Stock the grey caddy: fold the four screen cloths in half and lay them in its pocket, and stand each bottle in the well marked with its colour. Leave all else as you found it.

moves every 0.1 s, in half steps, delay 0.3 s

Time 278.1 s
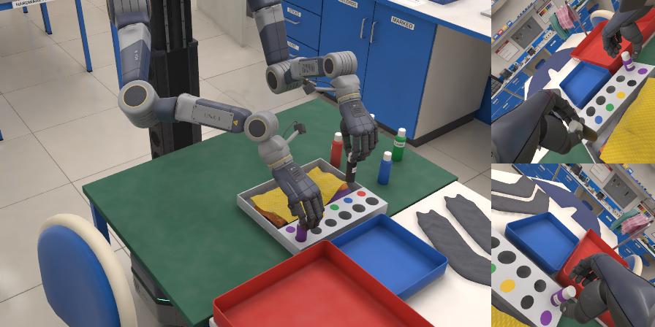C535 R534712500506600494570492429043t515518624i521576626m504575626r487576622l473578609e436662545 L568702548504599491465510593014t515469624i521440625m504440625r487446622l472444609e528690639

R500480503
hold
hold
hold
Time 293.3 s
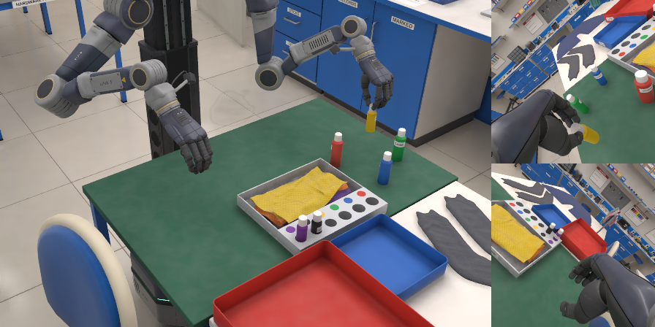C535 R469694529508599493573490433043t515518624i521576626m504575626r487576622l473578609e376674574 L594702616504600492444509582013t515471624i521443625m504442625r487448621l472446610e520698661

L474494430500504500500
L474494427498504499500
L472498426498506499500
L472498426500506500500
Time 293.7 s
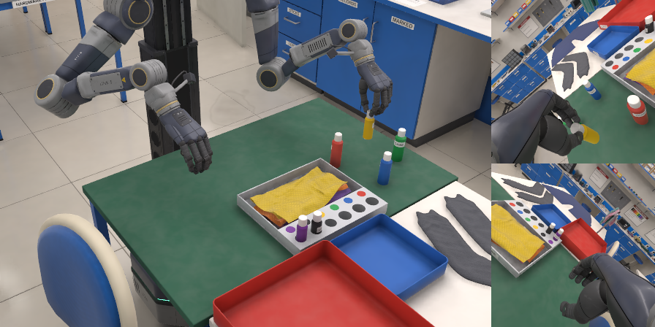C535 R469694530508599493573490433043t515518624i521576626m504575626r487576622l473578609e376674574 L589701601503600492447508585013t515471624i521443625m504442625r487448621l472446610e522698658

L471496427500506500500
L471498427497506500500
L471498430497504500500
L470498432500504500500
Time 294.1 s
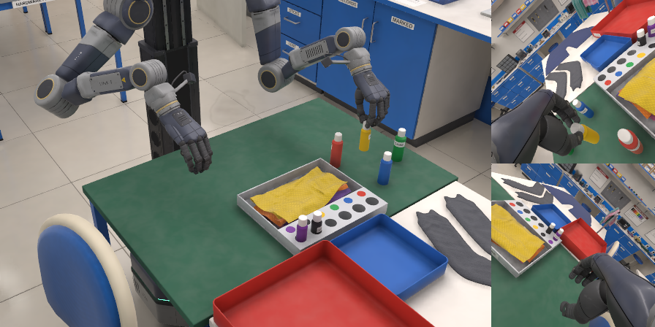C535 R469694529508599493573490433043t515518624i521576626m504575626r487576622l473578609e376674574 L583700584503600492451508587013t515471624i521443625m504442625r487448621l472446610e524696653

L470500432500504500500
L470498432498504499500
L470498432
L470500432498502499500
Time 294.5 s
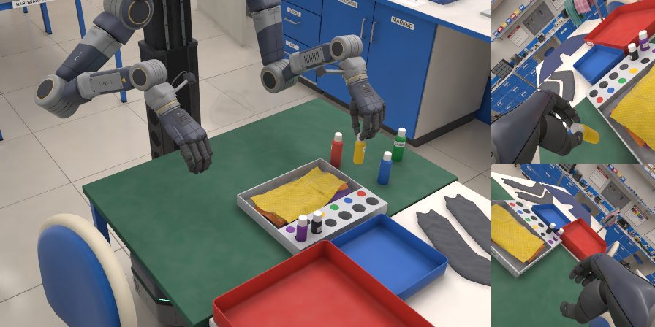C535 R469694529508599493573490433043t515518624i521576626m504575626r487576622l473578609e376674574 L576700568502600492454508588013t515471624i521443625m504442625r487448621l472446610e526694647

L467500432500504500500
L469500433500504500500
L469500433498504499500
L469500433498504499500
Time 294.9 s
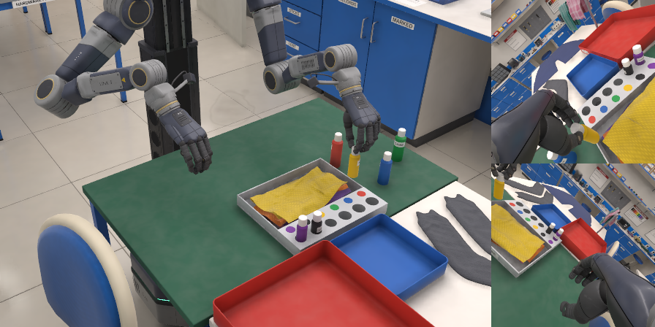C535 R469694529508599493573490433043t515518624i521576626m504575626r487576622l473578609e376674574 L570701552503600492456509590013t515471624i521443625m504442625r487448621l472446610e527691640

L469500433t501491498i499505498m501504499
L471500435499504502500t501492499
L469500436t501491498
L469502436498504499500t501490497i500506498
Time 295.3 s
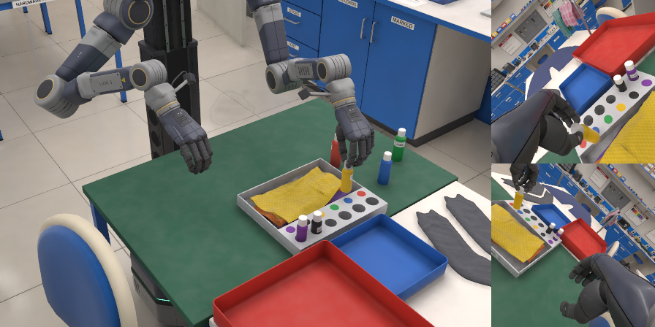C535 R469694529508599493573490433043t515518624i521576626m504575626r487576622l473578609e376674575 L563701537503600492458509591013t515470624i521443625m504442625r487448621l472446610e528686631

L471504440t501489497
L476508448
L480512456m500505498
L484514467
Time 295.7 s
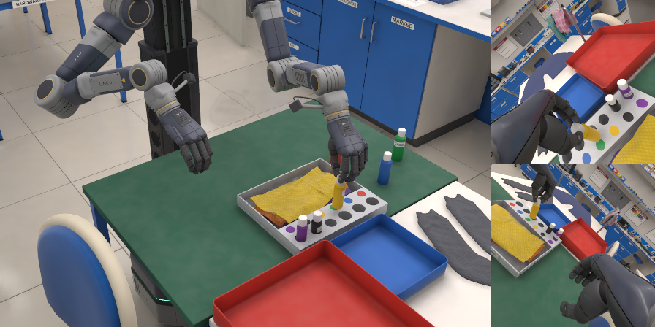C535 R469694529508599493573490433043t515518624i521576626m504575626r487576622l473578609e376674575 L556702522502600492461509592013t515470624i521443625m504442626r487448621l472446610e528680622

L490512480
L496506492500502500500t500492498i499505498m500504498
L500500500t500493499i499504499
hold
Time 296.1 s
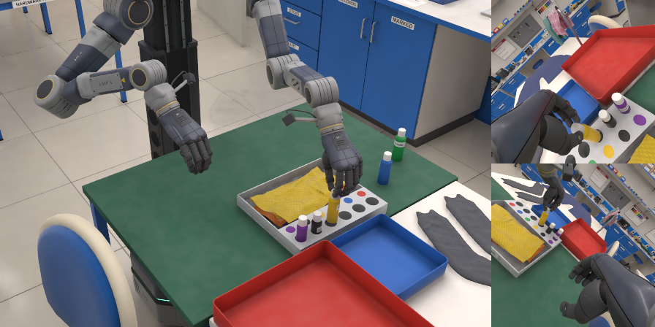C535 R469694529508599493573490433043t515518624i521576626m504575626r487576622l473578609e376674575 L552705514502600492461509592013t515470624i522443625m504442626r487448621l472446610e527675617

hold
Lm501503499
hold
L499496504
